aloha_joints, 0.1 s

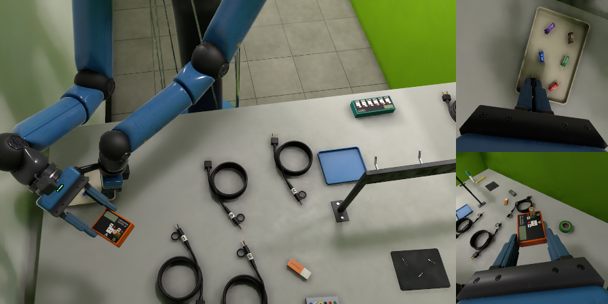R joints 20 24 97 52 -98 124, 627 -234 229, 47 66 -59, 81 -58 -1, 54. L joints -49 37 51 11 -71 147, 462 -289 20, 6 -34 -94, -99 -17 0, 9. Torso joints 699. Base. Camera 907 10 991, -48 5 -87, 9 100 1
[-0.861, 0.650, 0.893, 0.186, -1.244, 2.568, 0.09, 0.357, 0.422, 1.697, 0.909, -1.702, 2.166, 0.58, 0.699, 0.000, 0.000, 0.000]

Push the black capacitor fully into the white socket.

[-0.861, 0.645, 0.929, 0.184, -1.273, 2.574, 0.00, 0.357, 0.422, 1.699, 0.910, -1.702, 2.166, 0.47, 0.699, 0.000, 0.000, 0.000]
